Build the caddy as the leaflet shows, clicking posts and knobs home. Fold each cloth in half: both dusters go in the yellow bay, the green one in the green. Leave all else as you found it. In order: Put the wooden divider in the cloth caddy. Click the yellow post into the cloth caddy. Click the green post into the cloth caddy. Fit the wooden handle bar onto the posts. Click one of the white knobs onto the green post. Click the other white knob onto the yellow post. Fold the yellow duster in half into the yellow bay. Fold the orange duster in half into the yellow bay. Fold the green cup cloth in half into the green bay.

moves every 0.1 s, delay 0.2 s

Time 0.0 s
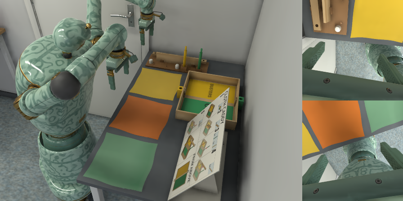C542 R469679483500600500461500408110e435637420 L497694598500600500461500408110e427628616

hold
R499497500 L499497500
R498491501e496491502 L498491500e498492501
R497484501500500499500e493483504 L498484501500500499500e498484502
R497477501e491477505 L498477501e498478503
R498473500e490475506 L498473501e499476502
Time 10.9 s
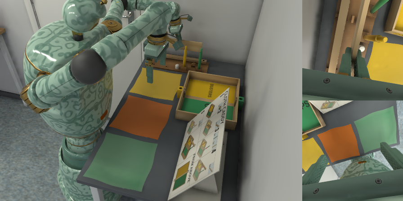C542 R508648454500600500462500407110e463603398 L547705608528596492473499404007e458647616

L515478464501500501500e522500498
L519493454
L521501450
L521505451500501501500
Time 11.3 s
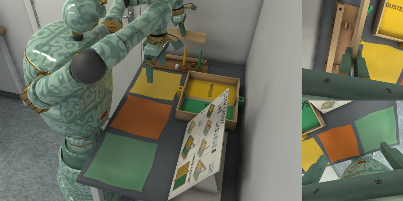C542 R508647454500600500462500407110e463603398 L550689599527596492474499403007e464644616

L521508451500501501500
L521511452
L520515453501500501500
L520517454
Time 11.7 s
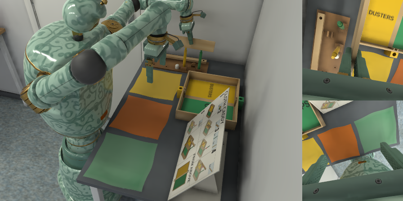C542 R508647454500600500462500407110e463603398 L559691578525596492473500404007e479647613

L521518454
L520519454500500500500
L520519454500500501500
L520519455e535514470
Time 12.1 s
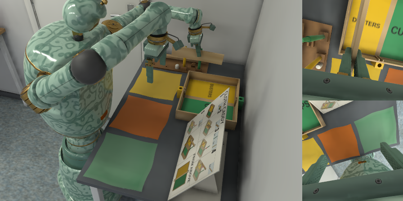C542 R508647454500600500462500407110e463603398 L568699559524597493473500404007e496653605

L521519454e534511467
L520518455500500500500e530513466
L517519458e526514466
L514520463500500500500
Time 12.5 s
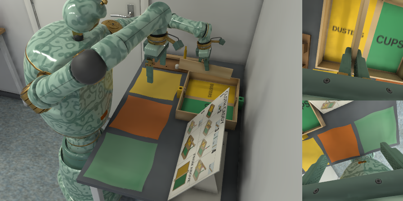C542 R508647454500600500462500407110e463603398 L577707539523597493473500404007e511660592

L507520475
L502518485
L499510494
L499503499
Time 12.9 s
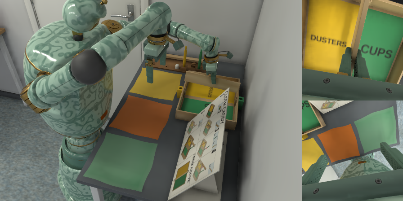C542 R508647454500600500462500407110e463603398 L583716523522597494474500404007e520665580

hold
hold
hold
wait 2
L499499501
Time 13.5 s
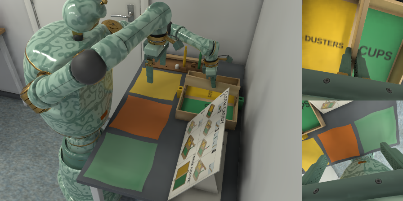C542 R508647454500600500462500407110e463603398 L583719522523597494473500404007e521666579

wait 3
L498501499500501501500
L496503497
L496505497
L497506498
L499505499
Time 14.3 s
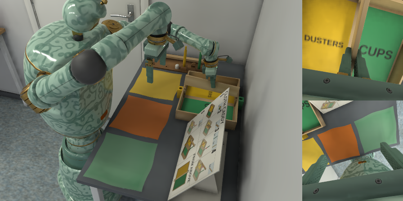C542 R508647454500600500462500407110e463603398 L582720521522597493473499404007e521667579

L502503498
L504502498
L504501499
L501502500500500498500
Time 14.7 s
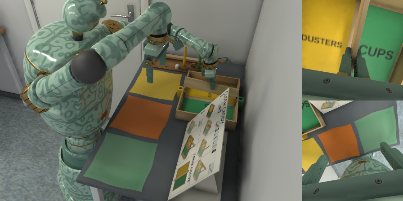C542 R508647454500600500462500407110e463603398 L582722521521597493473499404007e521668578

L499503500500500497500
L498503500499501496500
L499504500499501497500
L498507500499500498500
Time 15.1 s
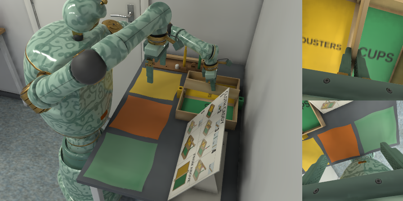C542 R508647454500600500462500407110e463603398 L583723520524597493473500404007e521668578

L498511501499500499500
L498517501
L499521500
L499520500
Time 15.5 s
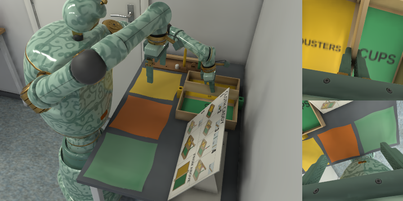C542 R508647454500600500462500407110e463603398 L582726520527596492472500404007e519670580

L499516500
L499508500
hold
hold
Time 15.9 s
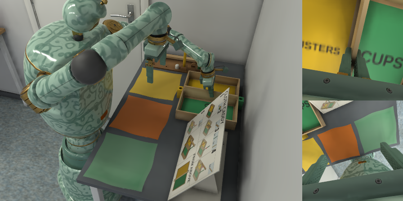C542 R508647454500600500462500407110e463603398 L582735520527596491472499404007e519673579

L499500500500500500521
L499501500
hold
hold
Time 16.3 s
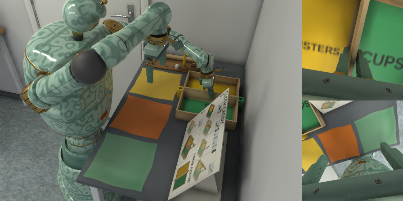C542 R508647454500600500462500407110e463603398 L582736520528596491472499404028e519674579

hold
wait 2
L499486500
L499473501
L496464507
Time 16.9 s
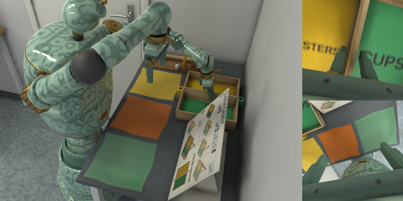C542 R508647454500600500462500407110e463603398 L582734520527596491472499404028e519673579

L491464516
L484475529
L478488541
L475496547501499501500
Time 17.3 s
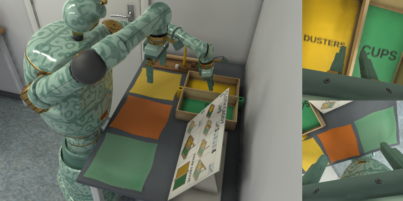C542 R508647454500600500462500407110e463603398 L580721525528596491472499404028e517668583

L473497548501499502512
L472496547
L471496546
L470496545500500501500
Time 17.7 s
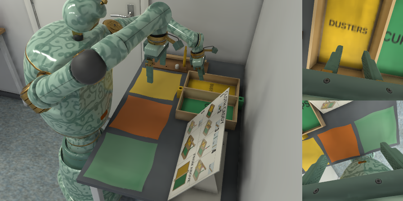C542 R508647454500600500462500407110e463603398 L569719544527596492473500404040e505661598

L469496544500500502500
L468495544
L468495544500499502500e458475514
L470496544e458480511
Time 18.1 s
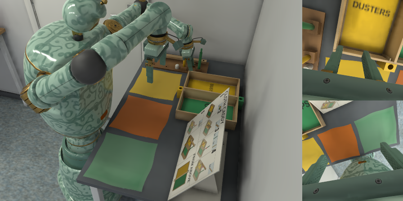C542 R508647454500600500462500407110e463603398 L555717566525596492473500404040e483647611

L473497545
L479497545
L486497543
L493498537
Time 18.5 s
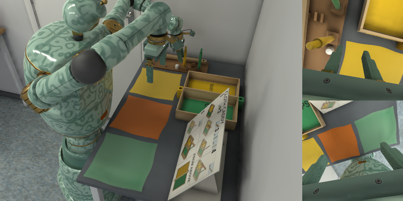C542 R508647454500600500462500407110e463603398 L545716582524597492474499404040e470641614

L497500528
L499500515
hold
hold
